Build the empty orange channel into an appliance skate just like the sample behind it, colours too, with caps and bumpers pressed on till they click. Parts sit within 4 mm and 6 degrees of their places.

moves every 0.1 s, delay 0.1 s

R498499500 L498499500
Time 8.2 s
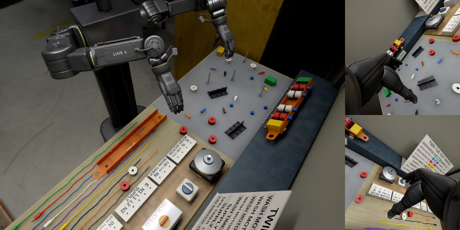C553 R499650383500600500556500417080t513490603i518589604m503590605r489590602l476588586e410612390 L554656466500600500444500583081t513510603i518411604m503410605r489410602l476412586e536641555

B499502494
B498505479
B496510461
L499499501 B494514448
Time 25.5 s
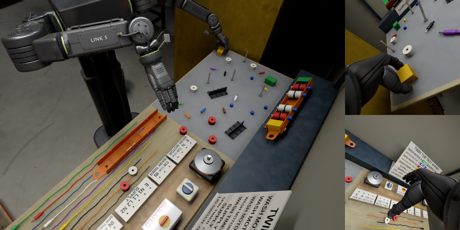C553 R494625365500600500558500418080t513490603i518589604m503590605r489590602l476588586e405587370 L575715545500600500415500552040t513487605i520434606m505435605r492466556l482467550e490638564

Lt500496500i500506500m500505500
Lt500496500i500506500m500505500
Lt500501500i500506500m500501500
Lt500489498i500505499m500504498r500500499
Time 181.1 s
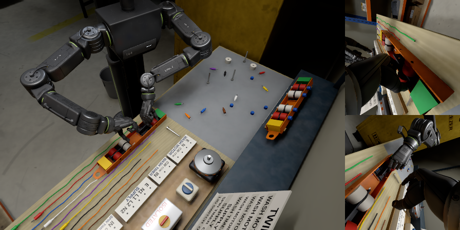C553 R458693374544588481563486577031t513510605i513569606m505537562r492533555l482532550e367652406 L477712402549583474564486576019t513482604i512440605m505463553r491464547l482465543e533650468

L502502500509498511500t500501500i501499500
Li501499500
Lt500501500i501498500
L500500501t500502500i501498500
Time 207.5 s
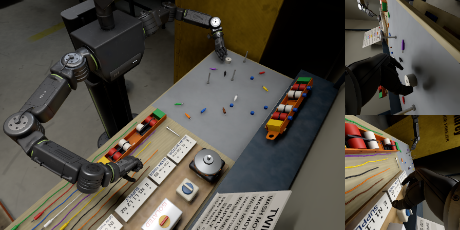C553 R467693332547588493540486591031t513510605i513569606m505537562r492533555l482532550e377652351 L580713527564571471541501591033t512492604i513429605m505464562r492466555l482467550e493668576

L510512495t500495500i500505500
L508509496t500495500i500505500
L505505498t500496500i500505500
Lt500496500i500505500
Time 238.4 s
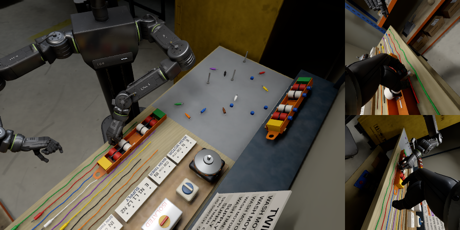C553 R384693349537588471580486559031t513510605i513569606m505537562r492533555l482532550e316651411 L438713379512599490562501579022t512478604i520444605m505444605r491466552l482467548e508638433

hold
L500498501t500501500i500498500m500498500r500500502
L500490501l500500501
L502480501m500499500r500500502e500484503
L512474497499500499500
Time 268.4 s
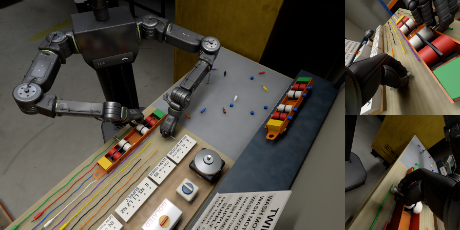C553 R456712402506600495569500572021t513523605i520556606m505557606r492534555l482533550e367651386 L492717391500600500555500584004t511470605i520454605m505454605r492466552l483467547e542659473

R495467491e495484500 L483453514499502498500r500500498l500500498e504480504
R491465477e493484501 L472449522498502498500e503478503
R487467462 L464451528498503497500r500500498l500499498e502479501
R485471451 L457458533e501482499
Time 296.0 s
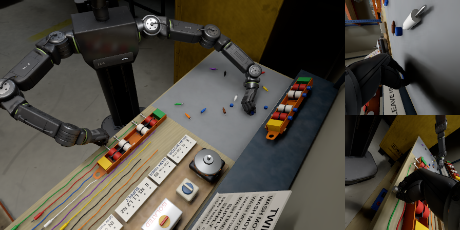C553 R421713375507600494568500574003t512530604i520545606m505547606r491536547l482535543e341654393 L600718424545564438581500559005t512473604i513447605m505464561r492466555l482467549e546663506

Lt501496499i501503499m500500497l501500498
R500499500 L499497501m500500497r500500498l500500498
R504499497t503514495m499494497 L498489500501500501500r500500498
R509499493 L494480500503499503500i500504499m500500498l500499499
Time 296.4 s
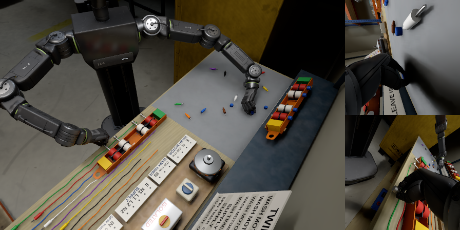C553 R421713375507600494568500574003t512530604i520545606m505547606r491536547l482535543e342654393 L600718424545564438581500559005t513473604i514447605m505463558r492466552l482467547e546663506

R512499490 L482474497508498507500e502488510
R514500488t502510497i499495499m500495498 L470473495512497511500
R514500488t500503499i500498499m500498499 L458476493515497515500
R513499489t500499500i500500499m500501500 L452480492517497516500i500505499r500499499l500500499
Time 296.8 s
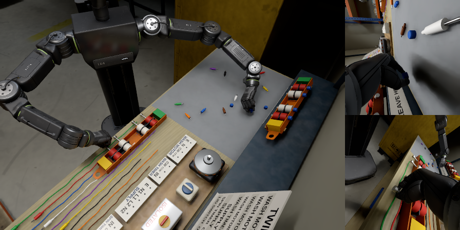C553 R425713371507600494568500574003t513530604i520546606m505547606r491536547l482535543e347654391 L595711423541573445580501560005t513473604i513447605m505463556r492466551l482466546e546658511

R509499492t500499500i500501500m500501500 L448485491518497517500t500494499i501506499
Rt500499500i500502500m500502500 L446488491518497518500t500493498i501507498m500499499r500499498l500499498
Rt500498500i500503500m500503500 L445490491518496518500t500492498i501508498m500499498
Rt500494500i499507500m500506500r500499501l500500501 L445491491518496518500t501491497i501509497r499499498
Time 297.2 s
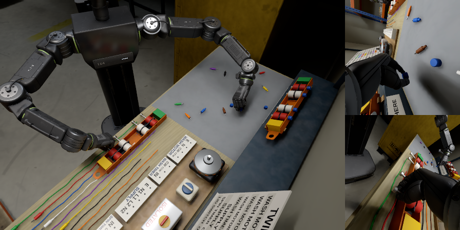C553 R429713369507600494568500574007t512528605i520547606m505549606r491536547l482535543e350655390 L579707421528588461577504564005t513472604i513447605m505463556r492465549l482466545e546655511

Rt500494500i500509500m500507500r500500503l500499503 L445493491519496518500t501490497i501510497m500500498l500499499
Rt500496500r500500504 L445495490519496518500r500499498
Ri500503500r501497504l501499504 L445497490519496518500t501490497i502510497l500500499
Rr501498503l500500503 L445498490518497518500
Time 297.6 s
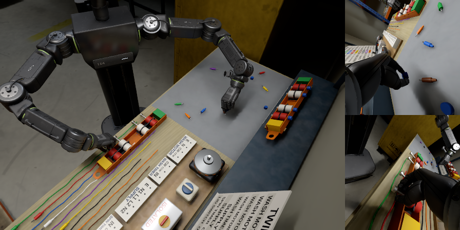C553 R429713369507600494568500574021t512522605i520556606m505556606r491536551l481534546e350655390 L561706418511598481573505568004t512472604i513447605m505463553r492464547l482465543e547656507

Rr500499504 L445499490518497518500
Rl500500501 L445500490518497518500e500507475
Rl501499502 L446501491518496518500
Rl501500501 L446503491519496518500
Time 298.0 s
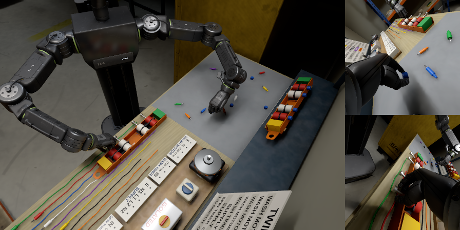C553 R429713369507600494568500574021t512522605i520556606m505556606r492534555l482534549e350655390 L543706415492600501570505572004t512472604i514447605m505463553r492464547l482465543e547659500

Rl500500501 L445504491519496518500
L445506491519497518500
L446508491518496518500
L447511491518496518500
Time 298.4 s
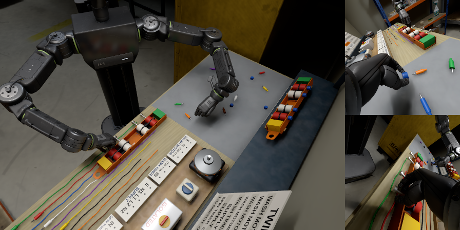C553 R429713369507600494568500574021t512522605i520556606m505556606r491534555l482533550e350655390 L526707413472594520566503575004t512472604i514448605m505463553r492464547l482465543e546662492

L450516491518496518500
L454520492517497517500t501492498i501508498
L466524495513498513500t500497499i500503499e491517478
L479525497508498508500t500501500i500499500
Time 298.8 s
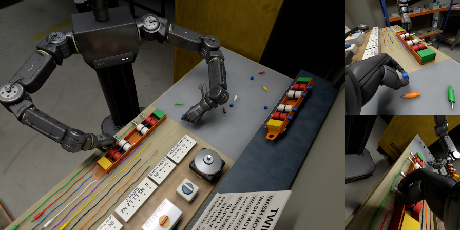C553 R428713369507600494568500574021t512522605i520556606m505556606r491534555l482533550e350655390 L510712410454581536563501578004t512472604i514447605m505463553r492464547l482465543e543668484

L490519500504499504500t500501500i500499500
Lt500502500i500498500
L498504501t500502500i500498500
Lt500506500i500496500m500500501r500501501l500500501
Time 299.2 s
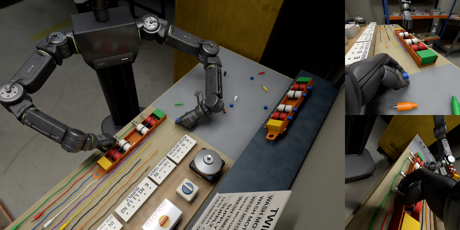C553 R428713369507600494568500574021t512522605i520556606m505556606r491534555l482533550e350655390 L507718410450577540562500579008t512474604i513445605m505463553r492464547l482465543e542670482

Lt500508500i500496500m500501505
Lt500509500m500500505r500502505l500502504
Lt499508500m500500505r500501504l500501503
Li499499500m500500505l501501505
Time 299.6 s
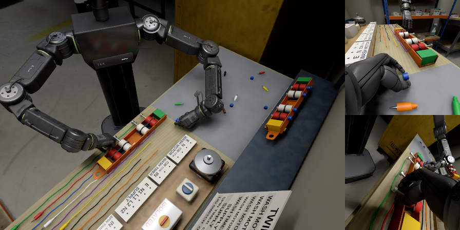C553 R428713369507600494568500574021t512522605i520556606m505556606r491534555l482533550e350655390 L506718410450577540562500579016t513481604i513441605m505463558r492466550l482466545e542670482

Lr500500502
Lt500497500i500502500r500500504
R500499501 Lt500491499i500506499m500500499r500500502
R500494501e502494499 L500495501t500486498i501511498m500500497r500500498l500500498e499495498
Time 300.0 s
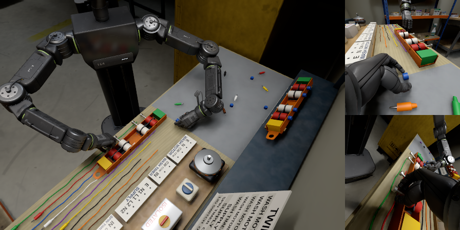C553 R428713369507600494568500574021t512522605i520556606m505556606r491534555l482533550e350655390 L506718410450577540562500579018t513482604i513441605m505464562r492466554l482467549e542670482

R499486501e501485500 L499487501t500488498r500500498e499487498
R499477501e501476500 L499476501t499505501i499494501m500500502r500500502l500500501e499478498
R499469501e501471500 L499468501t500508502i499491502m500500502r500501503l500500501e500472499
R499505501e504499500 L499505501t500509502i499491502m500500502r500500502l500500501e496497496
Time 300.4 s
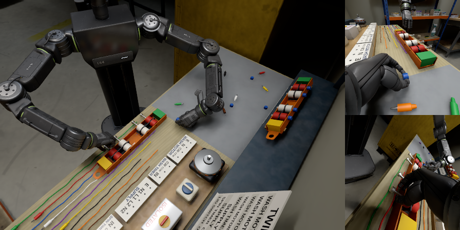C553 R428708369507600494568500574021t512522605i520556606m505556606r491534555l482533550e350649390 L507713410450577540562500579010t513476604i513444605m505464561r492466554l482467549e542665483

Re503512500 Lt500504500i500497500m500500501r500500501l500500501e498511497
Re501521500 Lt500501500i500501500e500521498
R500505500 Lt500499500
Lt500499500i500501500
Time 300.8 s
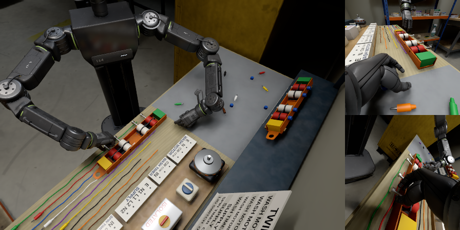C553 R429711369507600494568500574021t512522605i520556606m505556606r491534555l482533550e350653390 L507716410450577540562500579018t513482605i513440606m505464562r492466555l482467550e542668482

hold
R499498502 L499497502
R499493501e502494500 L499492501e499493498
R500484500e502484500 L500483500e499484498
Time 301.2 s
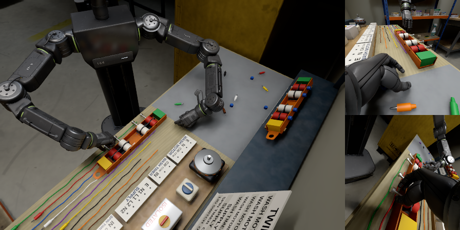C553 R428710369507600494568500574021t512522605i520556606m505556606r491534555l482533550e350652390 L506716410450577540562500579017t513481605i513440606m505464562r492466555l482467550e542668483

R499474501e502476500 L499474501e499476498
R499469501e502471499 L499469501e499472498
R499468501e502470500 L499468501e499470498
R499472501e502472499 L499472501e499472497
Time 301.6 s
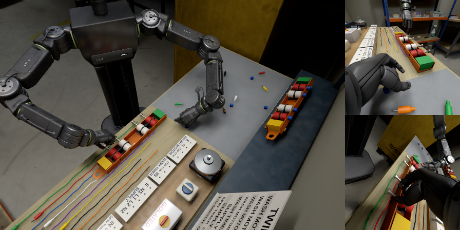C553 R428703369507600494568500574021t512522605i520556606m505556606r491534555l482533550e349644390 L506708410450577540562500579017t513481605i513440606m505464562r492466555l482467550e542660483

R500481501e502481499 L499481500e499480497
hold
hold
L500498501
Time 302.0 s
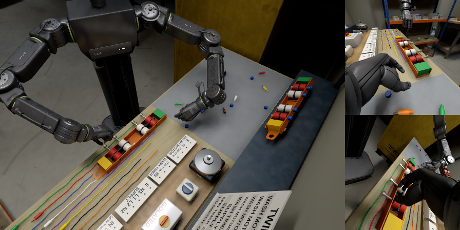C553 R429697369507600494568500574021t512522605i520556606m505556606r491534555l482533550e350639390 L506702410450577540562500579017t513481605i513440606m505464562r492466555l482467550e542655482

hold
R499499501
hold
L499499501t500501500i500499500
L499499501498500497500
L498500501495499492500
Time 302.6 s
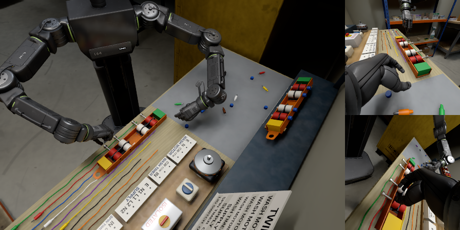C553 R429697369507600494568500574021t512522605i520556606m505556606r491534555l482533550e350639390 L507702410450577540562500579017t513481605i513440606m505464562r492466555l482467550e542655483

L498501501492498487500
L497501501489497482500
L497502501487497479500
L496502500486497478500
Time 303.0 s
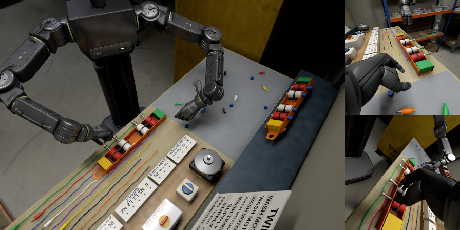C553 R429697369507600494568500574021t512522605i520556606m505556606r491534555l482533550e350639390 L507703410461586532560497580018t513482605i513439606m505464562r492466555l482467550e544652487

L496502500486497478500
L497502500486497478500
L497502501486497478500
L496503501486497478500
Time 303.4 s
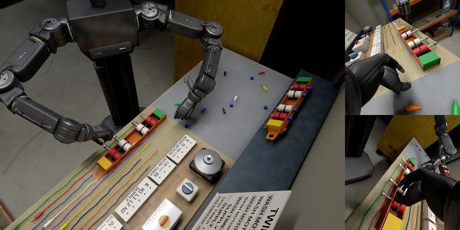C553 R429697369507600494568500574021t512522605i520556606m505556606r491534555l482533550e350639390 L507705409483597517556495583018t513482605i513439606m505464562r492466555l482467550e545649492

L496503501486497478500
L496503500486497478500
L496503500486497477500
L496504500486497477500
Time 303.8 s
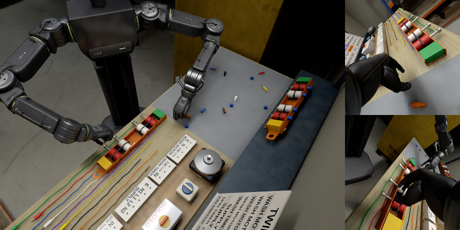C553 R429697369507600494568500574021t512522605i520556606m505556606r491534555l482533550e350639390 L506706409506600503552494585018t513482605i513439606m505464562r492466555l482467550e546648494

L496504500486497477500
L496505500486497478500
L497504500485497478500
L497505500485497477500
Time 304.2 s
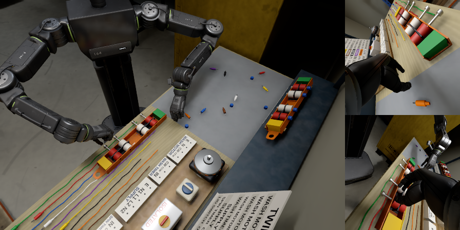C553 R429697369507600494568500574021t512522605i520556606m505556606r491534555l482533550e350639390 L506708408531595489548494588018t513482605i513439606m505464562r492466555l482467550e545651494

L498504500485498477500
L498504499485497477500
L498504499486497477500
L499505499486497478500
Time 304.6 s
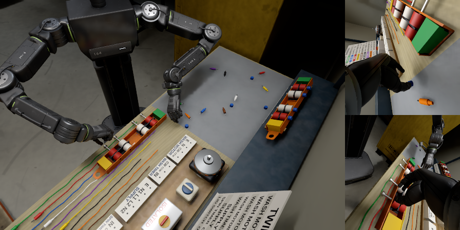C553 R429697369507600494568500574021t512522605i520556606m505556606r491534555l482533550e350639390 L507709407553582477544497590018t513482605i513439606m505464562r492466555l482467550e543657492

L501505499488498481500
L504507499491498486500e494512494
L504506499494499491500
hold
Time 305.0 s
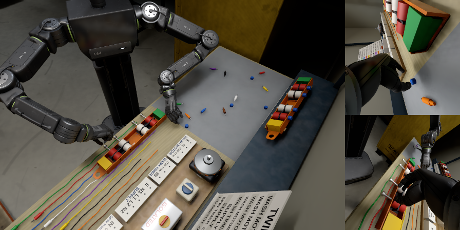C553 R429697369507600494568500574021t512522605i520556606m505556606r491534555l482533550e350639390 L508711407568567469541500591018t513482605i513439606m505464562r492466555l482467550e541662491

hold
hold
hold
hold
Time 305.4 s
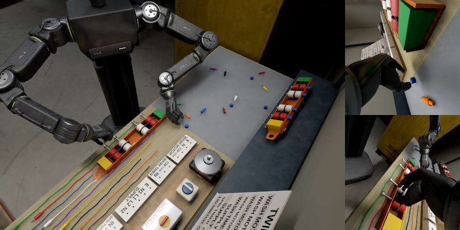C553 R429697369507600494568500574021t512522605i520556606m505556606r491534555l482533550e350639390 L509712406570564468541500591018t513482605i513439606m505464562r492466555l482467550e541662491

hold
hold
L501500500
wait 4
L504504499
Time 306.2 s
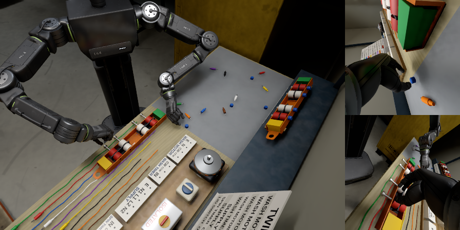C553 R429697369507600494568500574021t512522605i520556606m505556606r491534555l482533550e350639390 L509712406570564468541500591018t513482605i513439606m505464562r492466555l482467550e541662491

L510508496501500500500
L514513494
L516514493t500497500i500504500
L514513494t500495500i500506500
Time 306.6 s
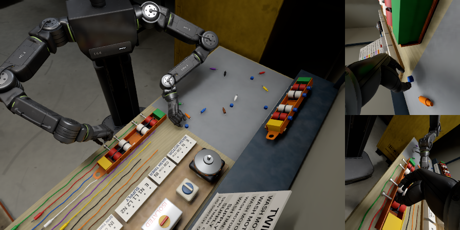C553 R429697369507600494568500574021t512522605i520556606m505556606r491534555l482533550e350639390 L513715404570564469541499591017t513482605i513440606m505464562r492466555l482467550e541662491

L512511496t500495500i500506500
L508507498t500495500i500506500
Lt500496500i500506500
Lt500496500i501506500
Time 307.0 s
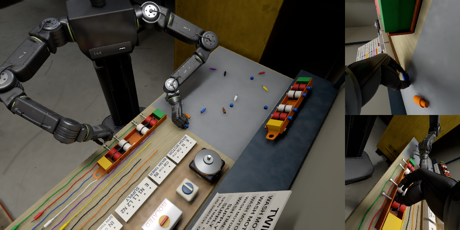C553 R429697369507600494568500574021t512522605i520556606m505556606r491534555l482533550e350639390 L516718403570564469541500591008t513476605i513447606m505464562r492466555l482467550e541662491

Lt500495500i501507500
Lt500497499i501506498
Lt501492497i502510496m500500498r500500498l500500499
Lt501488495i502513494m500500497l500500498
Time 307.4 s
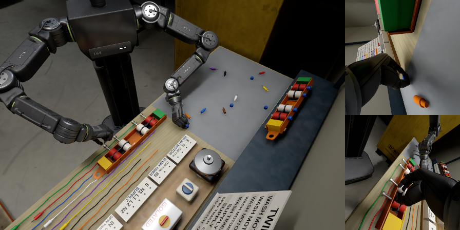C553 R428697369507600494568500574021t512522605i520556606m505556606r491534555l482533550e350639390 L516718403570564469541500591006t513475605i513449606m505464562r492466555l482467550e541662491

Lt501488496r500500497l501500498
Lt501488497m500500497l501500498
Lr500500498l501500498
L499499501i502512496m500500497r500500498l500500498
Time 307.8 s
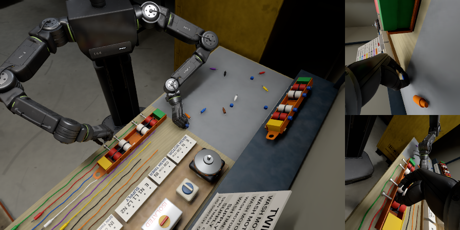C553 R429697369507600494568500574021t512522605i520556606m505556606r491534555l482533550e350639390 L516718403570564469541500591005t513474604i513450605m506463558r492466552l483467547e541662491

L499492501501500502500
L499486500502500504500m500500497r499500498l500500498
L498481499505501509500t501492498i501509498r499500498
L496481498509502514500t501495499i501505499r500499498l500499498
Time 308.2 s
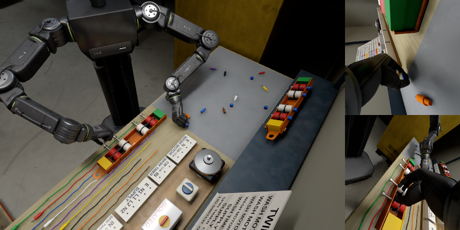C553 R429697369507600494568500574021t512522605i520556606m505556606r491534555l482533550e350639390 L516715403567568470541499591005t513474604i513450605m506463555r492466550l482467545e542660492

L493483496511503518500m500499500r500499499l500499499
L490485495512503520500t501494498i501507498r500498500l500499500
L488487494513503521500t501492498i501508498
L486489494513503522500t501491497i501509497r500499500
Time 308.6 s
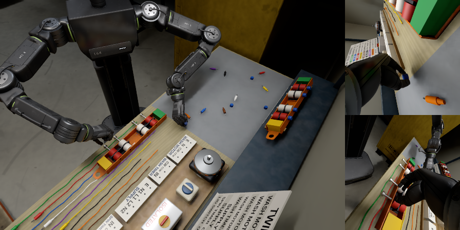C553 R429697369507600494568500574021t512522605i520556606m505556606r491534555l482533550e350639390 L513711402551583478544496590006t513475604i513450606m506463555r492465549l482465544e544655491

L485490494513504522500t501490497i502510496m500500499r500499499l500500499
L485492493513504522500t501489497i502511496m500500498
L485493493514504522500t501488497i502512496r500500498
L485495493514503523500
